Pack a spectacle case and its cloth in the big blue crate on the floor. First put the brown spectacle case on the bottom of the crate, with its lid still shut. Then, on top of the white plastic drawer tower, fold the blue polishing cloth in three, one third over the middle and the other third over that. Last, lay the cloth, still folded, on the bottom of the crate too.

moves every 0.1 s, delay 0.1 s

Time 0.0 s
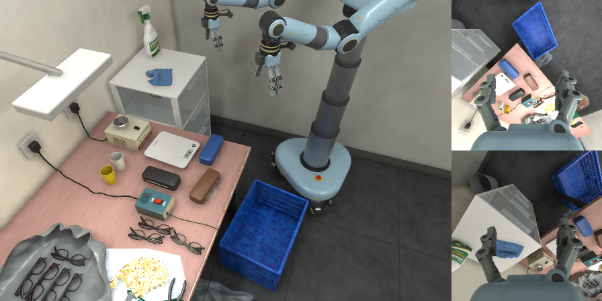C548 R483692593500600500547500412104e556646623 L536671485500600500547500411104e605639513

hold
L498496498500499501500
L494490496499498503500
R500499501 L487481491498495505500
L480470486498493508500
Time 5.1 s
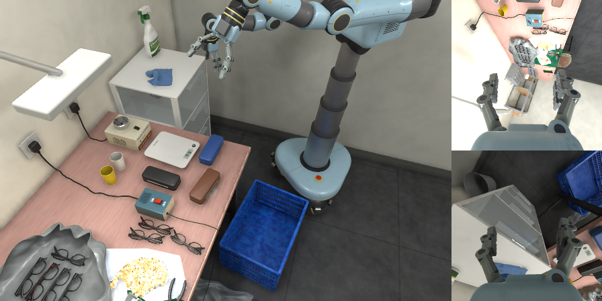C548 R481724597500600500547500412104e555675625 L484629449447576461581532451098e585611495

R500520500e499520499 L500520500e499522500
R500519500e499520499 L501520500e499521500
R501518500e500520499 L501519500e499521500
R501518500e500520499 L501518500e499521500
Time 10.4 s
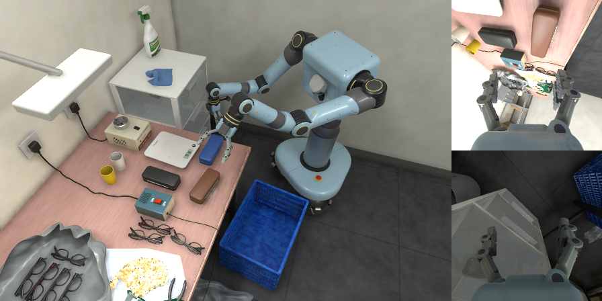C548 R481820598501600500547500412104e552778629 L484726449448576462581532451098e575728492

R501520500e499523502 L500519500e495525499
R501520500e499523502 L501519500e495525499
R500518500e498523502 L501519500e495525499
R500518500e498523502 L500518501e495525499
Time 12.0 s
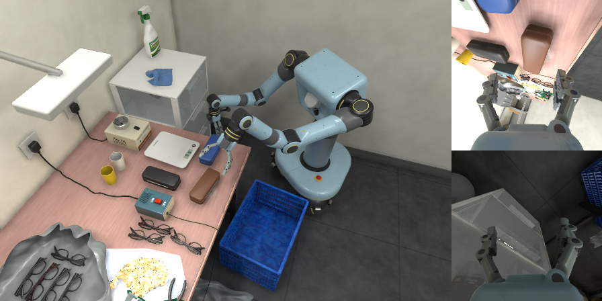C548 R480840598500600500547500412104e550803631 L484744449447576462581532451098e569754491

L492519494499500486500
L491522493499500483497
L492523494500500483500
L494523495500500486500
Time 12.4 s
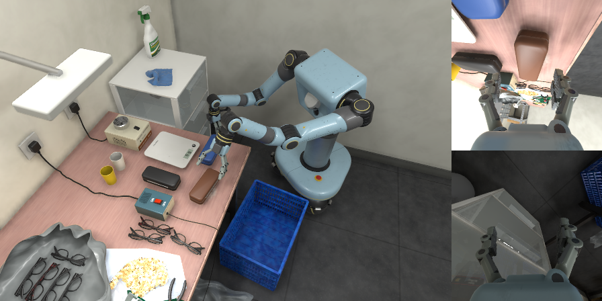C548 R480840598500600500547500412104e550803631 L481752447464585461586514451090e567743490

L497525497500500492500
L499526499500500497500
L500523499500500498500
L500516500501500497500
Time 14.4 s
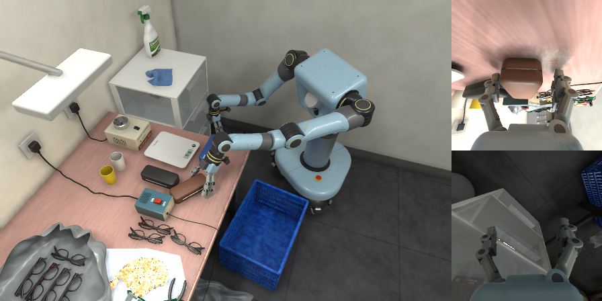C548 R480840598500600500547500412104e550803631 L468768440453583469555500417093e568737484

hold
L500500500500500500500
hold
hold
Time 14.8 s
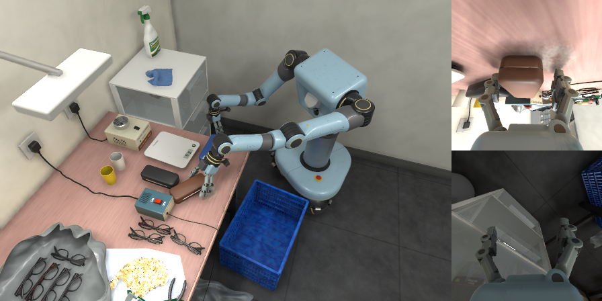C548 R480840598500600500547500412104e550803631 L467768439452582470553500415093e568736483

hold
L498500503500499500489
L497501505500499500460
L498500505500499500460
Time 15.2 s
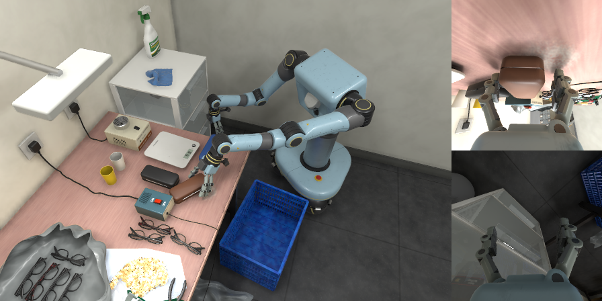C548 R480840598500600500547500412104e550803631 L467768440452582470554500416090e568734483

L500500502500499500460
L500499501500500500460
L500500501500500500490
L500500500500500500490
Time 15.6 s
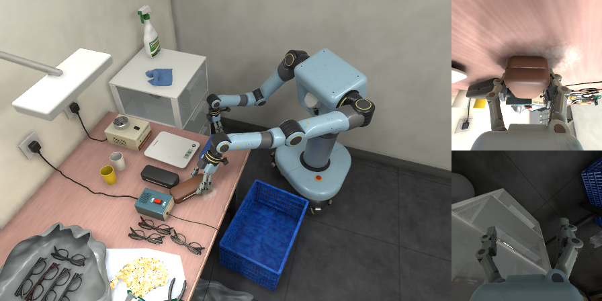C548 R480840598500600500547500412104e550803631 L466768440452582469554500416064e568733484

L500500500500500500490
hold
hold
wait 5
L500500499
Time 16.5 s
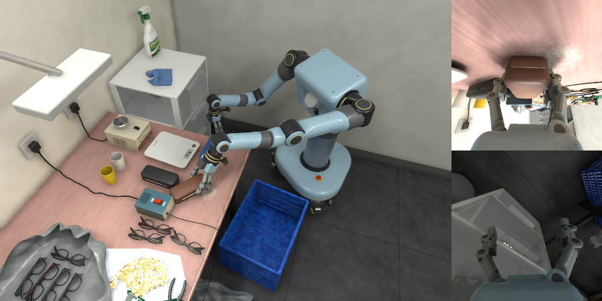C548 R480840598500600500547500412104e550803631 L466768441453582469554500416064e568732484

hold
hold
hold
hold
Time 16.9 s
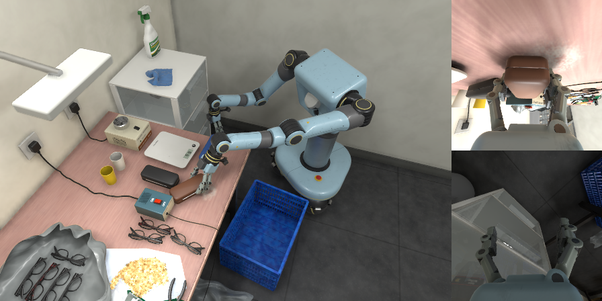C548 R480840598500600500547500412104e550803631 L466768440453582469554500416064e568732484

hold
hold
L502495501
L505490501
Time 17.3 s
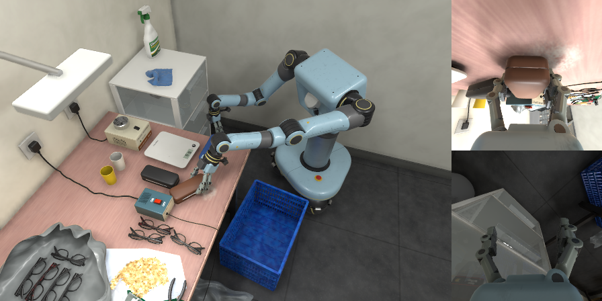C548 R480840598500600500547500412104e550803631 L466768440453583469554500416064e568732484

L510483501
L516479501
L522480501
L525483500
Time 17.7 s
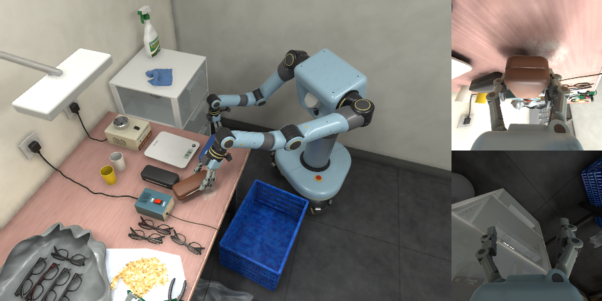C548 R480840598500600500547500412104e550803631 L471761441452582469554500416064e568740484

L521488499
L515492499
L508495500
L503498500
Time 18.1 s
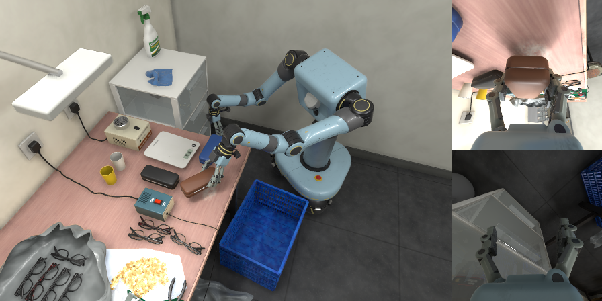C548 R480840598500600500547500412104e550803631 L479756441452582469554500416064e570749484

hold
hold
hold
hold
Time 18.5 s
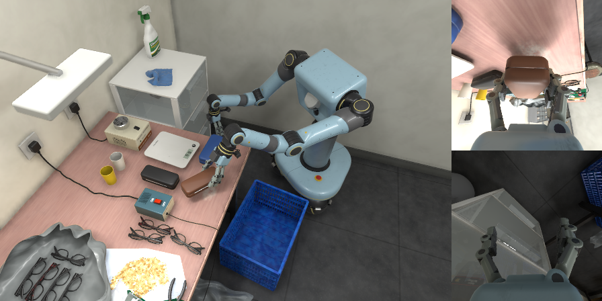C548 R480840598500600500547500412104e550803631 L479756441453583469554500416064e570749484

L501498500
hold
hold
L501499501
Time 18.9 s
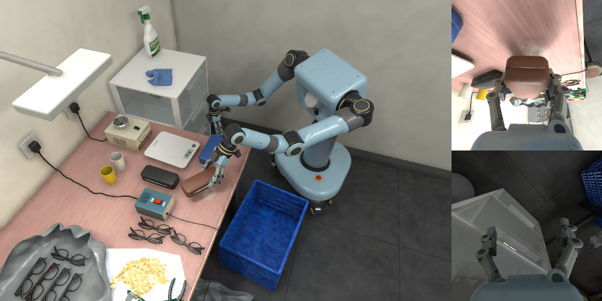C548 R480840598500600500547500412104e550803631 L479756441453582469554500416064e570749484

hold
hold
hold
hold
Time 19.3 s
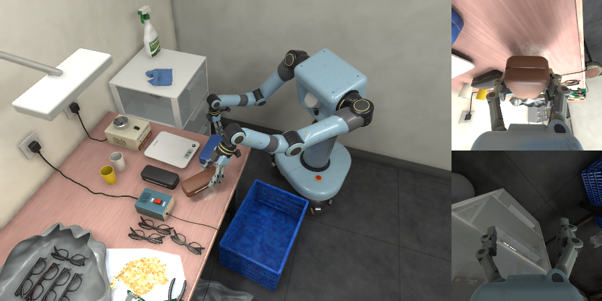C548 R480840598500600500547500412104e550803631 L480756441453582469554500416064e570749484

hold
L509499499499500501500
L519499497498499503500
L534501494497497505500
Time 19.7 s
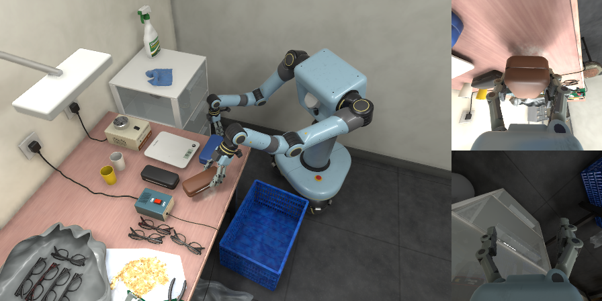C548 R480840598500600500547500412104e550803631 L482756441452582468555500416064e571751484

L546502493497496506500
L553502492497495506500
L554502491496495506500
L554502491496495506500
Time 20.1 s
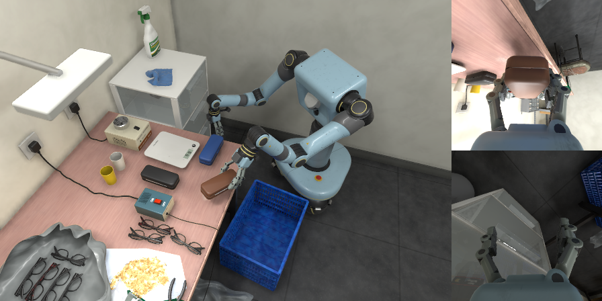C548 R480840598500600500547500412104e550803631 L502757437446575461559502420064e579770484

L554502491496495506500
L555502492496495506500
L554505492496495506500
L551513494497495505500
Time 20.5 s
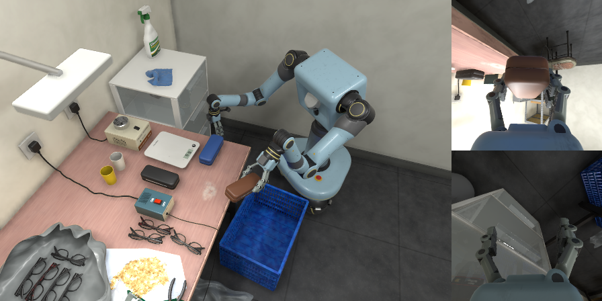C548 R480840598500600500547500412104e550803631 L525758434442566453565503424064e593786480

L547523497498494503500
L538536502502492498500
L528546506506491494500
L520552508508491492500
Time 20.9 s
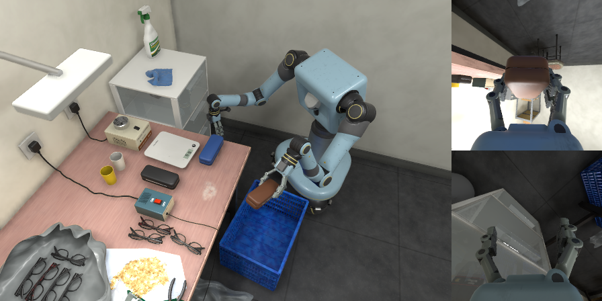C548 R480840598500600500547500412104e550803631 L543770434446566447572504431064e612799476

L516553509508492492500
L514553510507492492500
L514553510507492492500
L514552510506493493500
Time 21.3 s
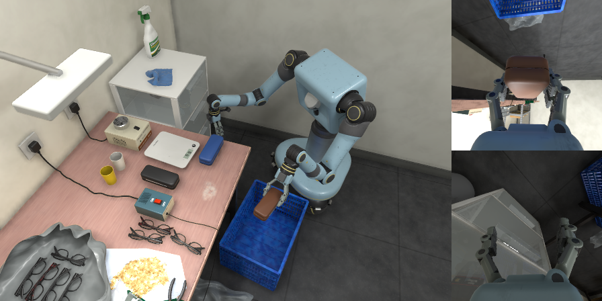C548 R480840598500600500547500412104e550803631 L550793437461577450580502441064e621807486

L513552509505494495500
L513552509503494498500
L512552509501494499500
L512552509500495500500
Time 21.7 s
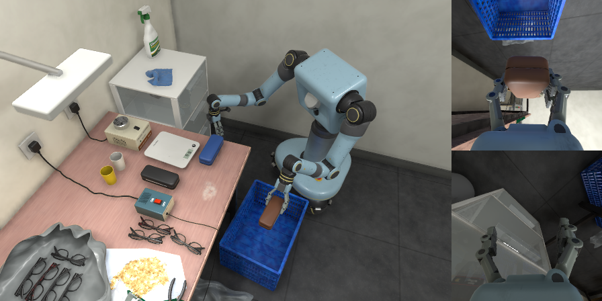C548 R480840598500600500547500412104e550803631 L556817441471582451586500449064e630812497

L512551508500495500500
L512551508499495500500
L511552508499495500500
L510552508500495501500
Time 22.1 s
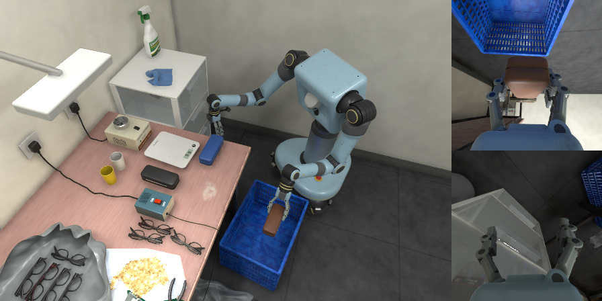C548 R480840598500600500547500412104e550803631 L561840445475582449590500456064e641815508

L509552507500495501500
L508553506500497500500
L506553504500498500500
L504553502
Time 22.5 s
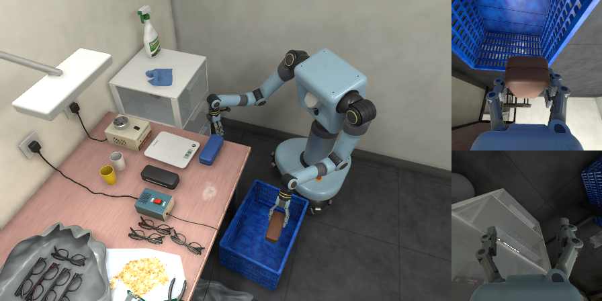C548 R480840598500600500547500412104e550803631 L564863448478582447592500461064e647816515

L502552501
L500552500501500500500
L500553500
L500553500
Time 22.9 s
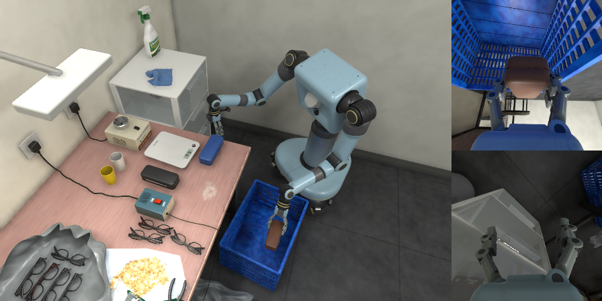C548 R480840598500600500547500412104e550803631 L565887448479583448592500462064e646816513

L499552500
L498551499
L499549498
L499537499
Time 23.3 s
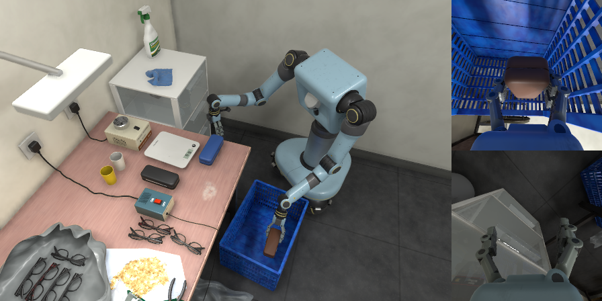C548 R480840598500600500547500412104e550803631 L565911448478582448592500462064e636815507

L499523499
L499510499
hold
hold
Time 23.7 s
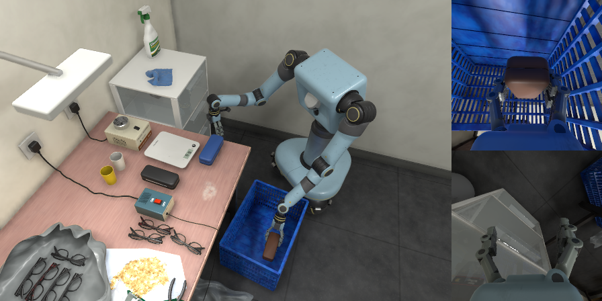C548 R480840598500600500547500412104e550803631 L565920448478583448592500462064e623811500

hold
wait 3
L499499499
hold
L500499500
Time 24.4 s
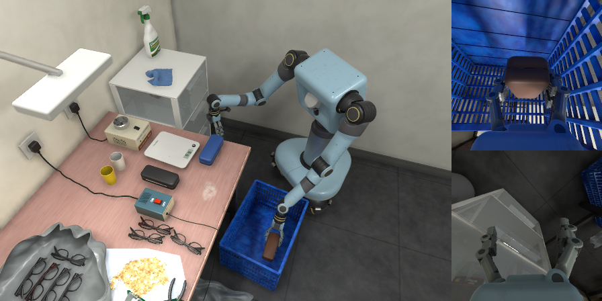C548 R480840598500600500547500412104e550803631 L565920448478583448592500462064e623811500

hold
L500500500
R501505500e500505501 L501505501e500505501
R501513500e500513502 L503513501500500499500e503515502
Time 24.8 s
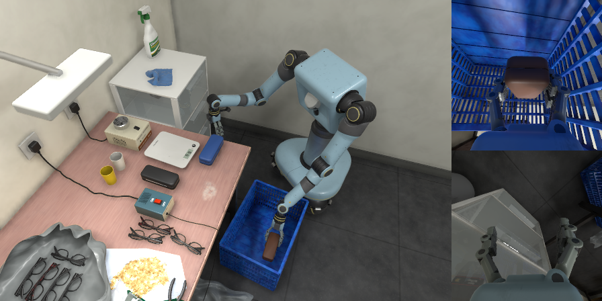C548 R480840598500600500547500412104e550803631 L565920448478583448592500462064e623811500

R501522501500500499500e499521502 L503521502e504523502
R501526501e499524502 L501526501e498524499
R501527500e500524502 L500527501e495522497
R500522500e499523502 L500523500e500524500
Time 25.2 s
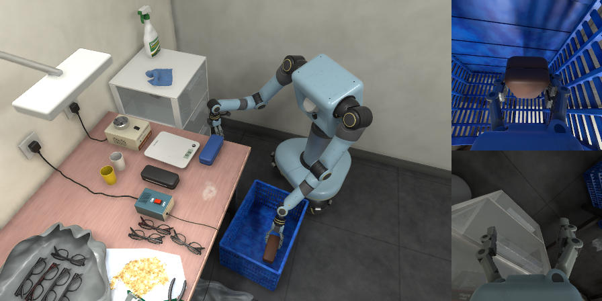C548 R481850598501600500547500412104e550811632 L566930449479583448592499462064e623818500

R500519501e498522503 L500520500e505525503
R500519501e498522503 L500519500e506525503
R500519500e498522503 L500519500e506525503
R500517499e497522503 L499517499e506525503
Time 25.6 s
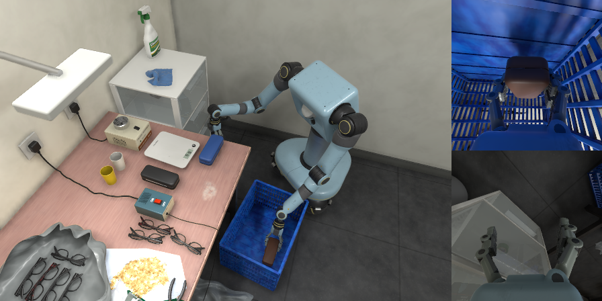C548 R481860598501600501547500412104e549820634 L566940449479583448592499462064e623829500

R499513499e496521503 L497513499e509525505
R498506499500500501500e495516504 L496506498499500501500e511521506
L497500498
R500498500 L498497499
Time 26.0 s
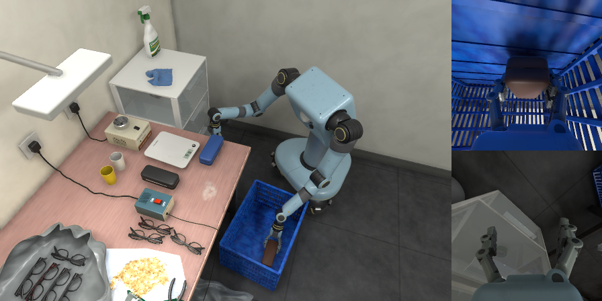C548 R481864597500600500547500412104e547829635 L565944448479583448592500462064e627839502

hold
hold
hold
L502501500
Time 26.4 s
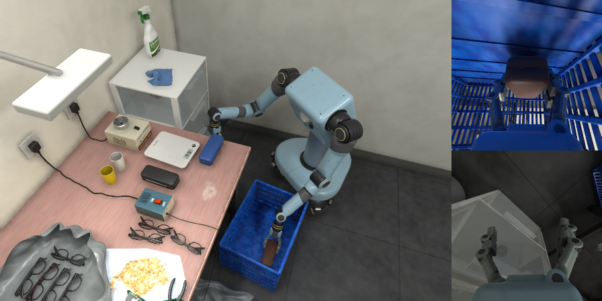C548 R480864597500600500547500412104e547829635 L565944448479583448592500462064e627840502

L503503500
L504503499
L504503499
L505503499
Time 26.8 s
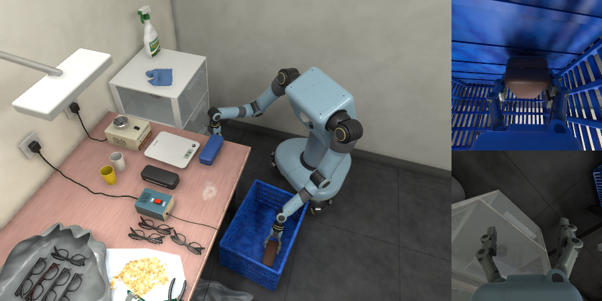C548 R481864597500600500547500412104e547829635 L566945448479583448592500462064e627839502

L504504499
L502505500
L500505500
L499505500
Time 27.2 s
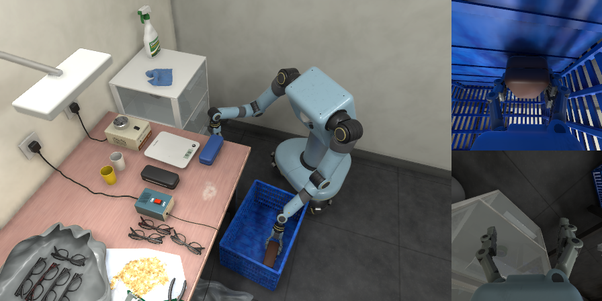C548 R481864597500600500547500412104e547829635 L567947447479583448592500462064e626839501

L500505500
L500505500
L500505500
L500505500
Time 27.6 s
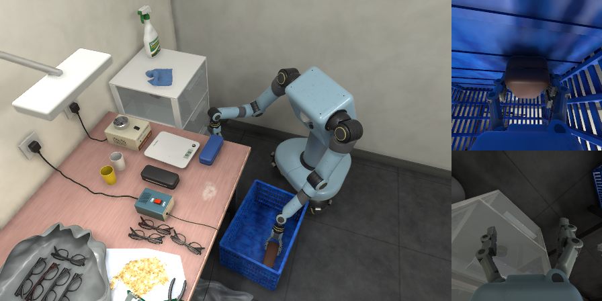C548 R481864597500600500547500412104e547829635 L567950447479583448592500462064e622838499

L501499500
hold
hold
hold
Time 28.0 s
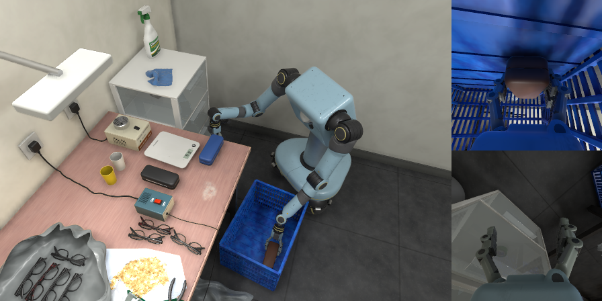C548 R481864597500600500547500412104e547829635 L567950447479583448592500462064e622838498

hold
hold
L500500500
L500501500500500500522
hold
